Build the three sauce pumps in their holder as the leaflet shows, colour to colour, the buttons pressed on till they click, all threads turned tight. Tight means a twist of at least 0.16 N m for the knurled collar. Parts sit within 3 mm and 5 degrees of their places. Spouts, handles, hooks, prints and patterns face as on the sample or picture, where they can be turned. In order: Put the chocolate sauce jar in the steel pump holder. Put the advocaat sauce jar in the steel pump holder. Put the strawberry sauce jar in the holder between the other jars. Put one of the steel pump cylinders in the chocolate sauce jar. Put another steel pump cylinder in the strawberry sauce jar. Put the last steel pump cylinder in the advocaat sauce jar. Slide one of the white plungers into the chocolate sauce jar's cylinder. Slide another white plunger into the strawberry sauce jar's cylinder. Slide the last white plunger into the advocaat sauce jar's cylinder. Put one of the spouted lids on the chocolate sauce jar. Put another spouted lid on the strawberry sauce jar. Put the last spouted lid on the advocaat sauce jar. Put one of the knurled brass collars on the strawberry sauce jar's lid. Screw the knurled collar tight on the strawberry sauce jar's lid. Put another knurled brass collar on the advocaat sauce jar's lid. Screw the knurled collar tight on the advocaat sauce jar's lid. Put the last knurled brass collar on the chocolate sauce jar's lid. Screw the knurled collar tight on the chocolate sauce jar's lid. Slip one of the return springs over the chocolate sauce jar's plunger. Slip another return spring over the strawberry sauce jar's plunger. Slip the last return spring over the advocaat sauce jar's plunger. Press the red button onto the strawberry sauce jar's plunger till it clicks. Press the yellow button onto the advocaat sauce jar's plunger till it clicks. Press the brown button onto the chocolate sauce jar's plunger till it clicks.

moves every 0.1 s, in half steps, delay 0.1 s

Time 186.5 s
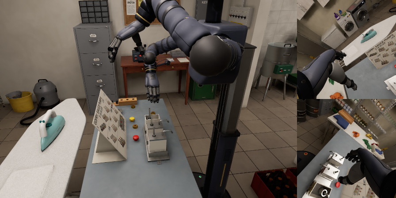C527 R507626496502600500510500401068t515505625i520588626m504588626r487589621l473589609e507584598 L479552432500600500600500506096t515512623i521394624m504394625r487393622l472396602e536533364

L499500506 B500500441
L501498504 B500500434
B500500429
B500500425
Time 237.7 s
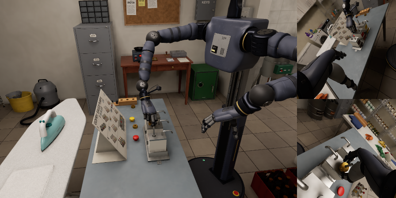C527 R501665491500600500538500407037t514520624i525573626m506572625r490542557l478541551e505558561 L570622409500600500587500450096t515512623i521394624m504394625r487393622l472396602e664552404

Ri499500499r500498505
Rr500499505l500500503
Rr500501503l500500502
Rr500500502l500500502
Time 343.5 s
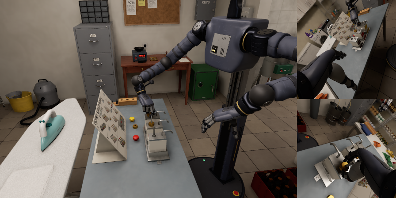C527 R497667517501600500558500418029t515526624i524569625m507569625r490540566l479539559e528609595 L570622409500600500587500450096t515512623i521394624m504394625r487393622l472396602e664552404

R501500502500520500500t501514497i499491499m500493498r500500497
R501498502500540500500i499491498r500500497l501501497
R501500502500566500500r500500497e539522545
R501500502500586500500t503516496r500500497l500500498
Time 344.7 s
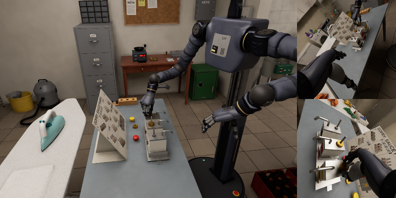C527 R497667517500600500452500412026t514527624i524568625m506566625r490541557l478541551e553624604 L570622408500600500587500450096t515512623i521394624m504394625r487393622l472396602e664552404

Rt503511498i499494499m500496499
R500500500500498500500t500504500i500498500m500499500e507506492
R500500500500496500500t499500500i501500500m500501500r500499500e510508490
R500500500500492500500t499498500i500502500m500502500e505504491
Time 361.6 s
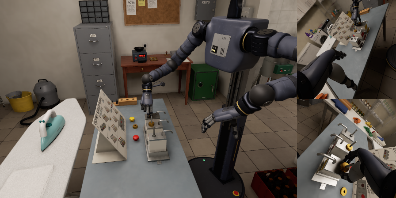C527 R498667517500600500506500400038t515520624i524573625m506573625r490541559l478541553e538615605 L570622409500600500587500450096t515512623i521394624m504394625r487393622l472396602e664552404

R499498498500444500500r500500502l501498504
R502500499500468500500t500501500r500500502
Rr500500502l501499503
Rr500500502
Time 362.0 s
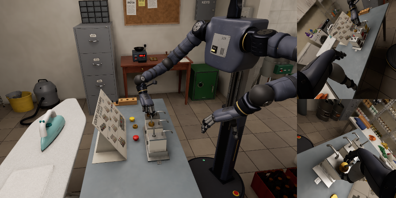C527 R497667517500600500546500411040t515519624i524574625m506573625r490540563l479539558e531611598 L570622408500600500587500450096t515512623i521394624m504394625r487393622l472396602e664552404

Rr500500502l500500501
Rr500500502
hold
Rt500505500i500495500m500495500
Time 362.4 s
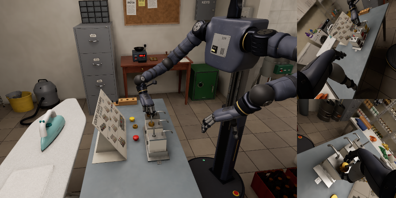C527 R498667517500600500546500411039t515520624i524574625m506573625r490540565l479539559e531611598 L570622409500600500587500450096t515512623i521394624m504394625r487393622l472396602e664552404

hold
Rt500505500i500495500m500495500
Rt500499500i500495500m500495500
Rt500499500i500495500m500495500
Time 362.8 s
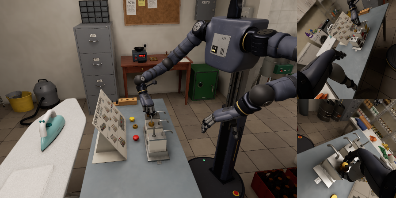C527 R498667517500600500546500411031t515523625i524569625m506569625r490540566l479539559e531611598 L570622409500600500587500450096t515512623i521394624m504394625r487393622l472396602e664552404

Rt500501500i500499500m500499500
Rt502518496i499494498m500495498r500500499l500500499
Rt503533489i498488495m499488494r500500497l500500497
Rt505541482i497481493m499482491l501500497
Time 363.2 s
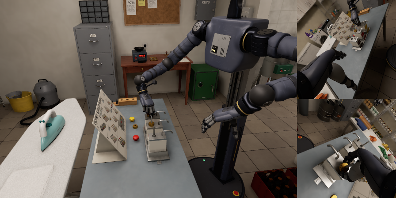C527 R498667517500600500546500411028t515524625i524566625m506567625r490540565l479539559e531611598 L570622408500600500587500450096t515512623i521394624m504394625r487393622l472396602e664552404

Rt504539483r500500497
R500500500500512500500m500481491r500500497l501501498
R497500500500536500500l501501498
R497502503500554500500r500500497l500500498
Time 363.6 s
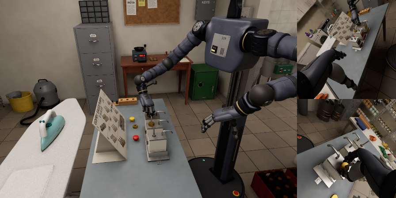C527 R498667517500600500543500410025t515527624i524566625m506567625r490540562l479540556e532612599 L570622409500600500587500450096t515512623i521394624m504394625r487393622l472396602e664552404

R498502504500564500500l500500498
R500504503500566500500i497481493m498480491r500501497l500500498
R498504501500566500500
R498504501500562500500t505538483l500501498e549530510
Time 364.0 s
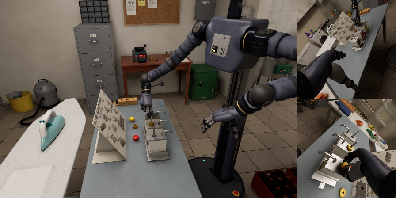C527 R497667517500600500500500400025t514527624i525566625m507567625r490540559l479540553e539615606 L570622409500600500587500450096t515512623i521394624m504394625r487393622l472396602e664552404

R500504500500556500500r499501499e556536493
R500502500500550500500e559538481
R500502500500542500500e571544461
R500502503502530499500t506538483r500501499l500501499e567540456
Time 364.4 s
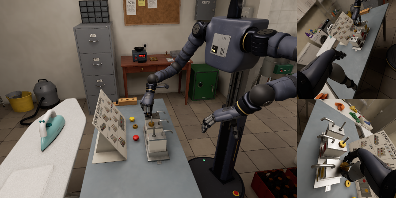C527 R497667517500600499458499409025t514527624i525565625m507567625r490542557l478541551e550622606 L570622409500600500587500450096t515512623i521394624m504394625r487393622l472396602e664552404

hold
R500504500501504502500
hold
hold
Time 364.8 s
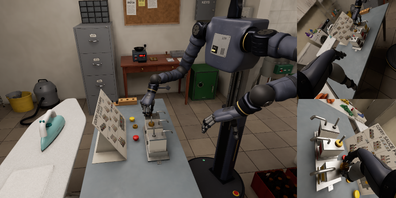C527 R497667517500600500446500416025t515527624i525565625m507567625r490543556l478542550e558627600 L570622408500600500587500450096t515512623i521394624m504394625r487393622l472396602e664552404

hold
Rt502520494i498490497m499489496
Rt499500500i500499500m500499500
Rt500499500i500502500m500501500
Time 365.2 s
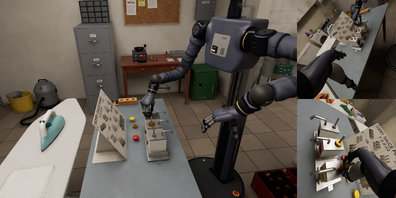C527 R497667517500600500446500416025t515527624i525566625m506567625r490543556l478542550e559627600 L570622409500600500587500450096t515512623i521394624m504394625r487393622l472396602e664552404

Rt500498500i500503500m500503500
Rt500497500i500504500m500504500
Rt500492500i500508500m500508500r500499502l500499501
R500500500i499507500m500506500r500497503l501498505
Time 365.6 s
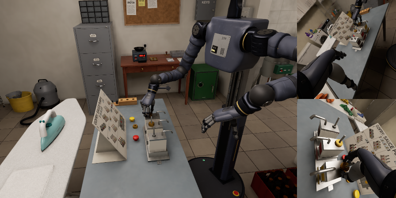C527 R497668517500600500446500416032t515524624i525569625m506571625r490543556l478542550e559627600 L570622409500600500587500450096t515512623i521394624m504394625r487393622l472396602e664552404

Rt500493500i499504500m500503500r500498506l500499504
Rr500499504l501498504
Rt501500500r500500503l500499504
Rt500502500r500500502l501499504
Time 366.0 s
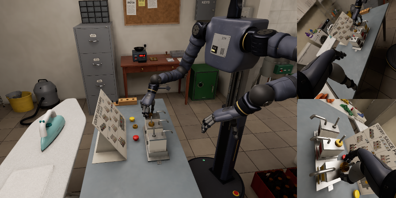C527 R497668517500600500446500416045t515516624i524576625m506576625r490540561l478540555e559627600 L570622409500600500587500450096t515512623i521394624m504394625r487393622l472396602e664552404

Rm500499500r500500502
Rt500505500i499498500m500498500r500500503
Rt501512499i499495500m500495499r500501500l500501499
Rt500501500i500500501m500501500r500500502l500500501
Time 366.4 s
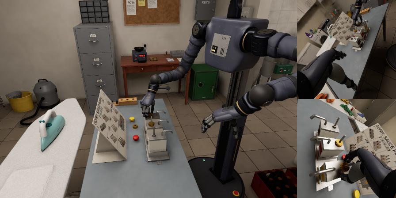C527 R497668517500600500446500416042t515518624i524575625m506575625r490540564l479539559e559627600 L570622409500600500587500450096t515512623i521394624m504394625r487393622l472396602e664552404

R500500500500488500500t500498500i500501500m500501500e497500497
R500500500500468500500i500501500m500501501e486496496
R500500500500440500500
R497500500500414500500e425466506
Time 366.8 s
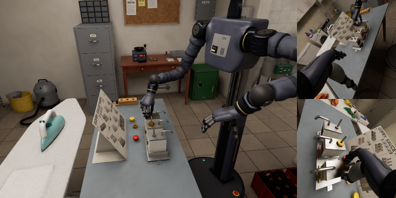C527 R498668517500600500456500410039t515520624i523574625m506574625r490540566l479539560e557627599 L570622409500600500587500450096t515512623i521394624m504394625r487393622l472396602e664552404

R496498501502400499500
R497498500500396497500
R498498501499404498500
R500496500499420498500
